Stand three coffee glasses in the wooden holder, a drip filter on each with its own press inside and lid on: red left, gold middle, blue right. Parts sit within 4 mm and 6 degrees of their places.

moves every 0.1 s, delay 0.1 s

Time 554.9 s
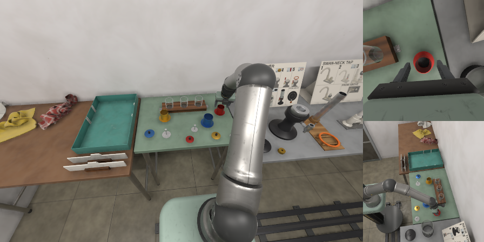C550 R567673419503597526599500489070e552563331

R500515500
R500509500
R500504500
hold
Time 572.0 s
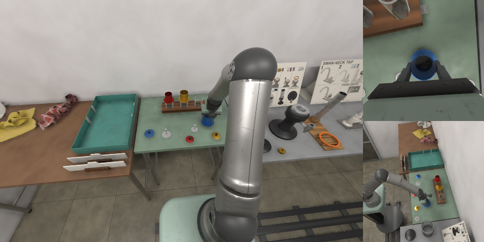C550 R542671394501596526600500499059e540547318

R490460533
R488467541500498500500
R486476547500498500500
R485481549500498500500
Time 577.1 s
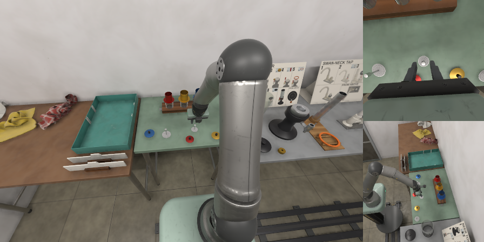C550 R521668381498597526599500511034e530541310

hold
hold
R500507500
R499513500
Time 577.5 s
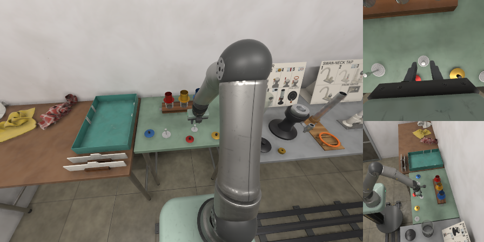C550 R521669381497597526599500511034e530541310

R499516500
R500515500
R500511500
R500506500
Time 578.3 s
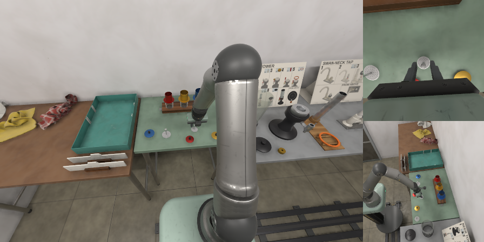C550 R520676381497597526599500511034e529545315

hold
hold
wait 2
R500492500
R499482502
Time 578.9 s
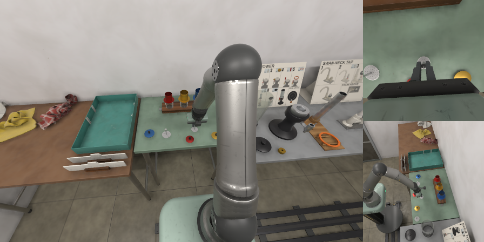C550 R520676381497597526599500511012e529545315

R492472509
R484466517500499500500
R478465524500497500500
R475467528500497500500
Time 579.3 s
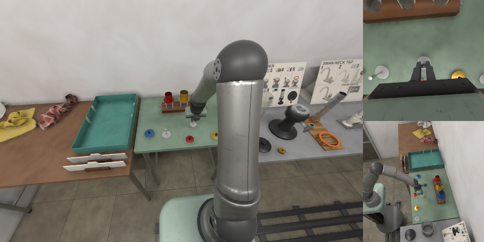C550 R517665384497597526599500512012e528541310

R473470531500497500500
R472472531500497500500
R471474532500497501500
R470475533500497501500
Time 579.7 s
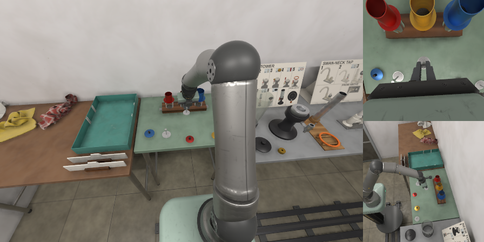C550 R505651397496597525599500516012e525542311

R470477534500497500500
R470478534501496500500
R470480535501497500500
R470483534500497500500
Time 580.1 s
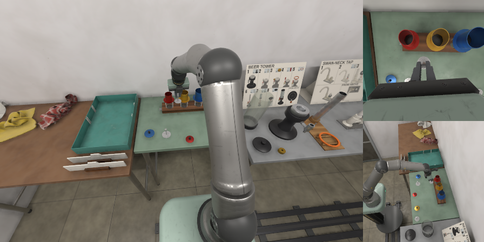C550 R492641412494597525598500521012e520548318

R473490530
R478495525501499500500
R485500517501499500500
R490505511
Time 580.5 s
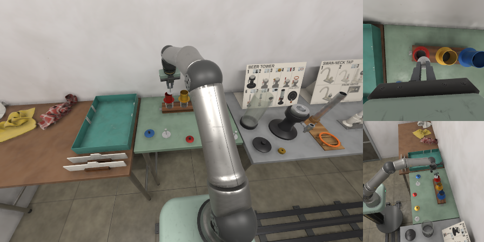C550 R480636425494597525597500524012e514560327

R495505506
R498504502
R500502500
hold
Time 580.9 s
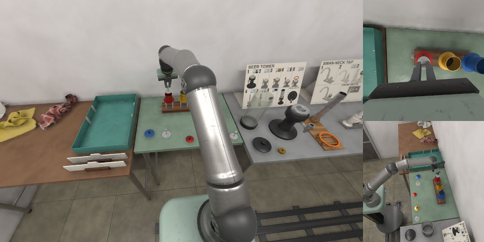C550 R478638428494597525597500525012e512564330

hold
hold
R500505499
R499511499
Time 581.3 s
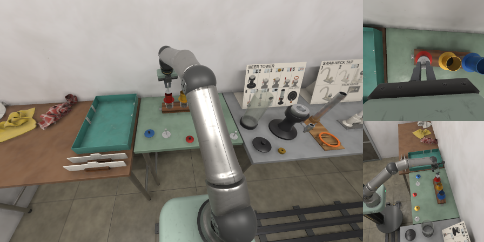C550 R478638428494597525597500525012e512564330

R499515500
R500517500
R500522500
R500525500
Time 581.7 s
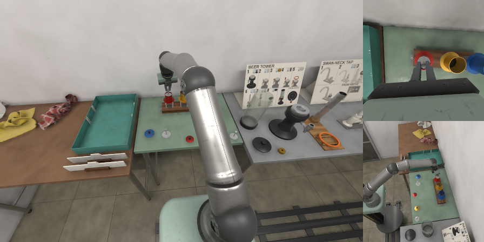C550 R477645428494597525597500525012e511565331

R500521500
R500516500
R500510500
R500505500
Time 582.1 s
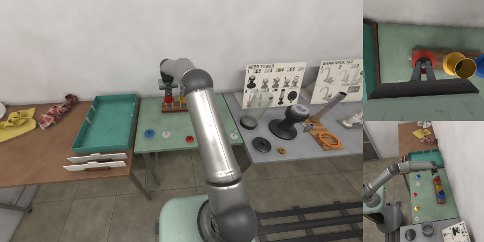C550 R477654428494597525597500525012e511568333

hold
R500500500
hold
hold
R500500500500500500510
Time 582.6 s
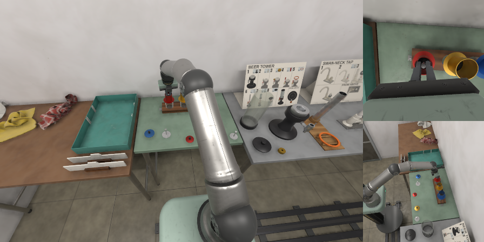C550 R477654428494597525597500525012e511569333

R500500500500500500504
hold
hold
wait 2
R500491500
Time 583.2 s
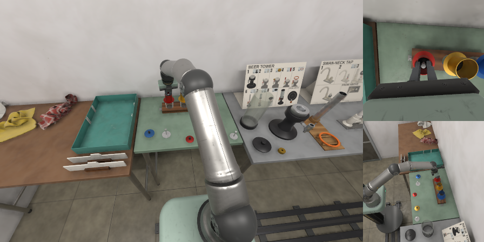C550 R477654428494597525597500525016e511569333

R500480500
R502471499
R506470496500500500506
R520480489500502500500
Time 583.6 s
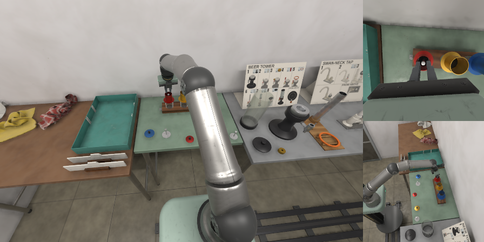C550 R478645428494597525597500525016e511566331

R534494480500503500507
R543503475500504500500
R546506473500505500507
R547508472499506500500
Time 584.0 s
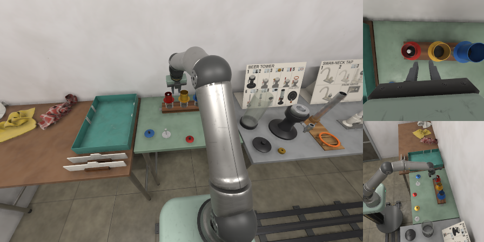C550 R493643419495596526598500520035e518554324

R548509472499507500500
R547509473500507500500
R547510473500507500500
R547510472499508500500
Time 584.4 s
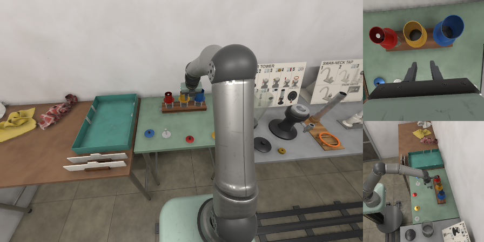C550 R514647407497596526600500510034e527545315

R547511472499508500500
R547511473500508500500
R547512473500508500500
R546512473499508500500
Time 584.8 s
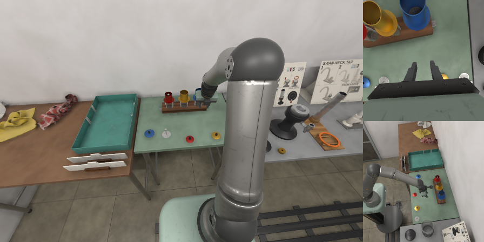C550 R535652395500596526600500497034e534540308

R546512473499508500500
R546512473500507500500
R546513473500507499500
R546514473500507499500
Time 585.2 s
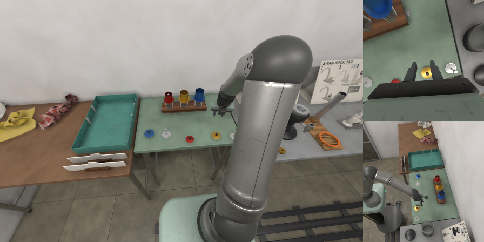C550 R555657383503596526599500486034e542537304

R545515473500506500500
R542514475500505500500
R535513479499504500500
R525511486
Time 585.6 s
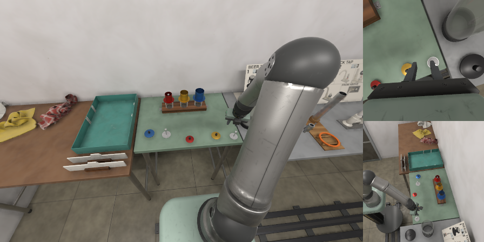C550 R574663372506596526597500478034e551537302

R517509490500501500500
R509507494
R504505497500501500500
hold
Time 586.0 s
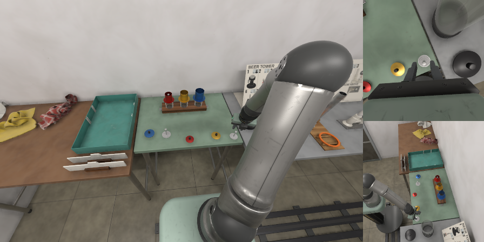C550 R581667368506597525597500476034e556538302

R501501500
hold
hold
hold
R500506500
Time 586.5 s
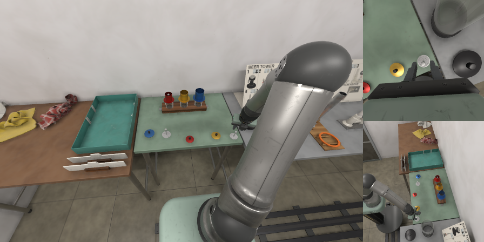C550 R581667368506597525597500476034e557539302

R499513500
R499516499
R499515499
R500510500
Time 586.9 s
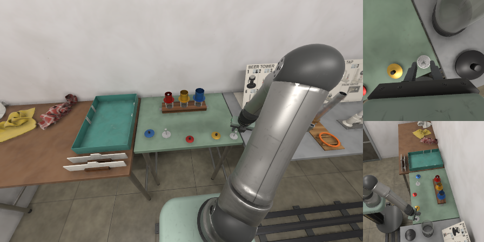C550 R581672368506597525597500476034e558541305

R500506500
hold
hold
R500500500500500500472
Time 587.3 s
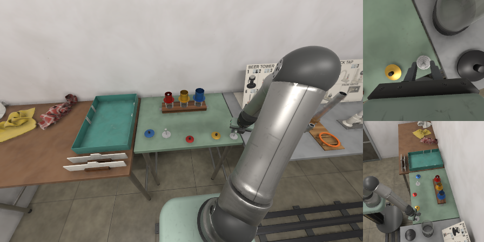C550 R581675367506597525597500476034e559542307

hold
hold
hold
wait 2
R500492500
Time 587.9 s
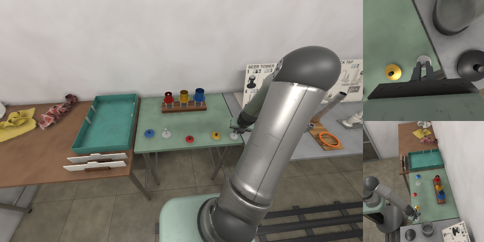C550 R581675367506597525597500476012e559542307

R498483502
R487477511500498500500
R476476520500497500500
R467475527500496500500
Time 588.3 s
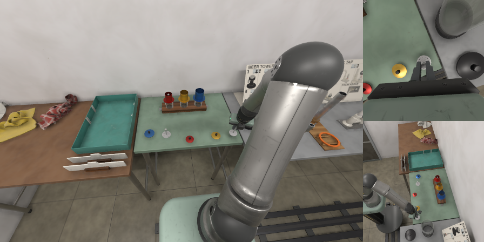C550 R577667371505597525597500477012e556540304

R464475530500495500500
R462477531500494500500e483498503
R462478532500494500500e485500504
R462478532500494500500e485502506
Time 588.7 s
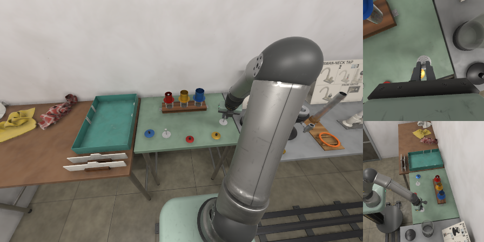C550 R561657384504597526599500485012e546538304

R461479532500493500500
R461479532500493500500
R461480533500493500500
R460480533501493500500
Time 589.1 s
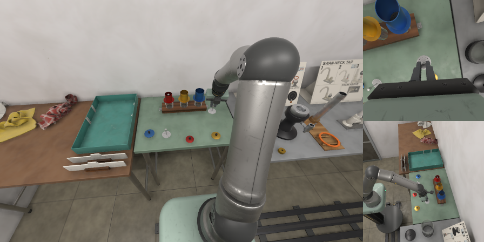C550 R544647398501597525600500495012e540539307

R460481533501493500500
R460482533500493500500
R460484533500494500500
R461485533500494500500
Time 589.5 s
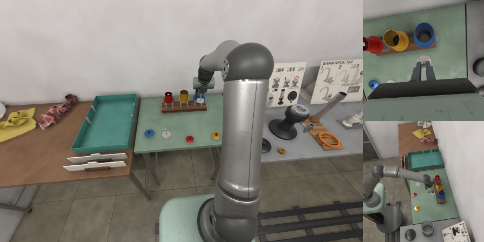C550 R526639412499597525600500505012e534544314

R461486533501494500500
R464490531501495501500
R468494526500497501500
R477499519500498500500
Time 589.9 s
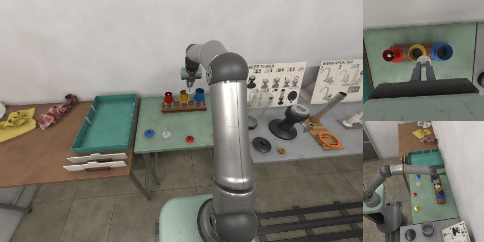C550 R510634426496597525599500513012e528553324

R484503513
R492504507501499500500
R497505503
hold
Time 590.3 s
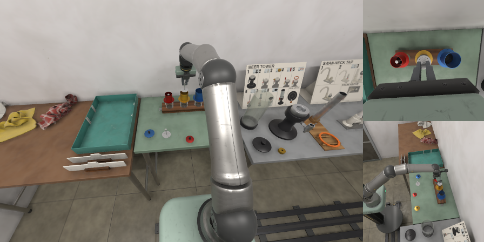C550 R504635431496597526599500515012e524559329

R500501500
hold
hold
R500505499
R499511499
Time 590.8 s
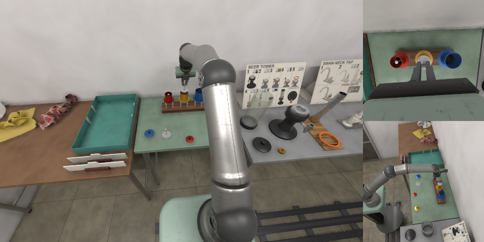C550 R504636431496597526599500515012e524560329

R499516500
R500519500
R501523500
R500526500
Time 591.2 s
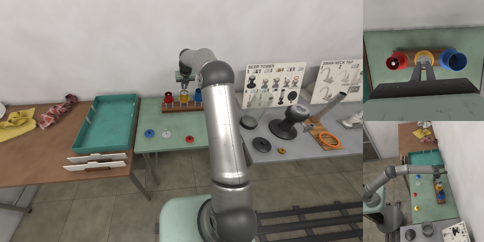C550 R503643431496597526599500515012e524561330

R500523500
R500518500
R500511500
R500505500
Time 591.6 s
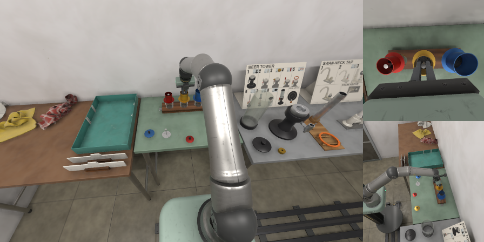C550 R504652431496597526599500515012e523564333

R500502500
hold
hold
R500500500500500500510
R500500500500500500506
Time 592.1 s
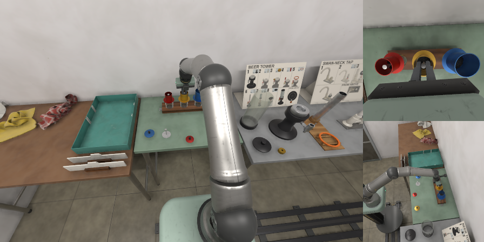C550 R504653431496597526599500515012e523564333

hold
hold
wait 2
R500491500
R500481499
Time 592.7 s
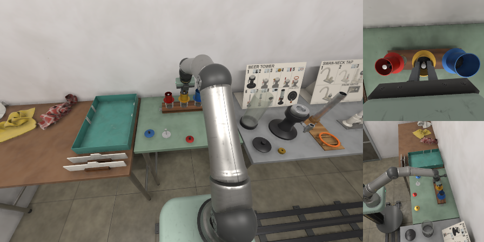C550 R504653431496597526599500515018e523564333

R499471498
R498468496500500500506
R492481482500499500500
R485498467500497500511
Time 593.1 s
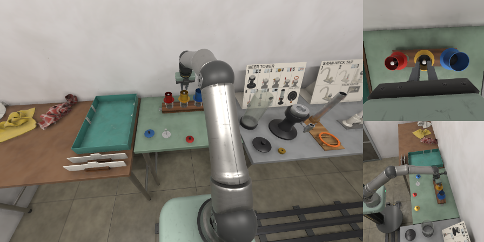C550 R503642430496597526599500515018e524560330

R480509457500496500500
R478514454500496500517
R478516453499495500500
R478518454499495500500
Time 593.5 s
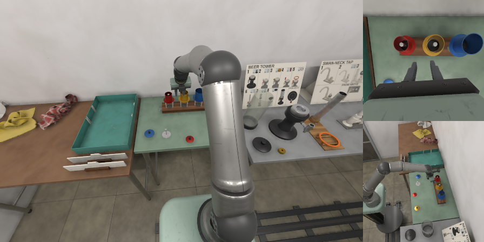C550 R495644413495596526598500520035e521549319

R479519454500495500500
R478520454500494500500
R479521455499494500500
R480522456499495500500
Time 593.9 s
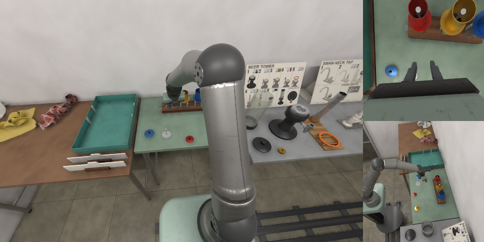C550 R486653392492596526596500528035e518543310

R482520460500496500500
R485519467500497500500
R489516477
R492512485499499500500
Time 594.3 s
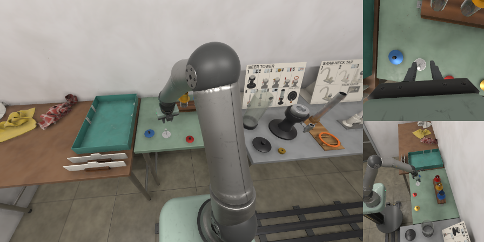C550 R478662375491596525594500534035e514540305

R496508492
R499506496
hold
hold
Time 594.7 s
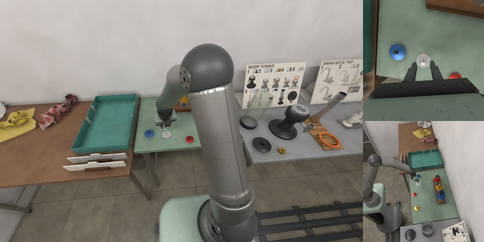C550 R476666370491597524594500535035e511541305

R500500500
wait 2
R499507500
R499514500
R499517500
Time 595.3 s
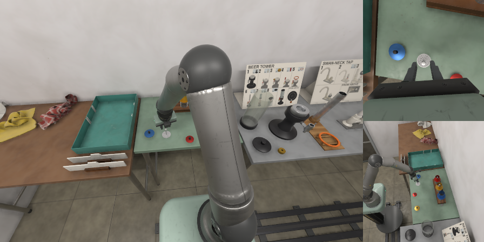C550 R476668370491597524594500535035e511542305

R500515500
R500510500
R500505500
R500502500
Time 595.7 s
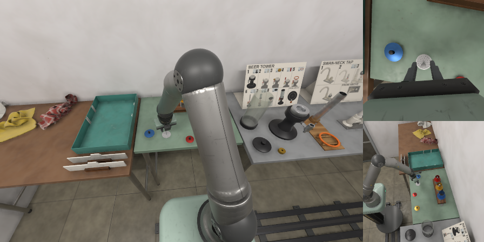C550 R476674370491597524594500535035e508545309

hold
hold
R500500499500500500472
hold
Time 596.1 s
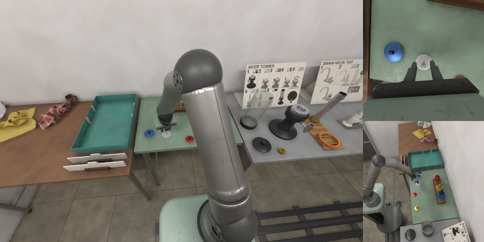C550 R476674370491597524594500535035e508545309

hold
hold
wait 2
R500491501
R502481503
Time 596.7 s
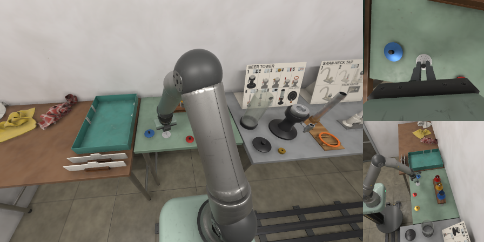C550 R476674370491597524594500535012e508545309

R510472511500501500500
R518468521500503500500
R525467528500504500500
R528469532500505500500
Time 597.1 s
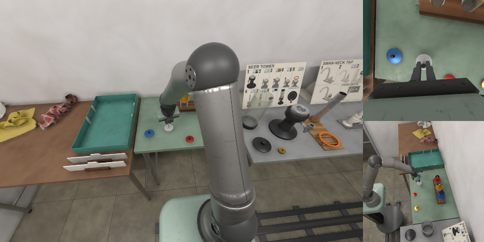C550 R481661377491597524595500533012e514541306

R530472535500505500500
R531474536500505500500
R531476536500506500500
R531477536500506500500
